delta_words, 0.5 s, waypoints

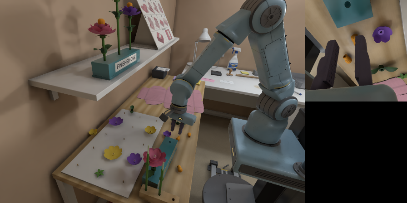R 118 447 552, -7 99 -11, -86 0 52, 24. Base. Camera 535, 3 50 87, 100 -6 0

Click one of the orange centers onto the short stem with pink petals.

R right 18 down 50 away 26 tipaway 9 cw 1 tipright 5
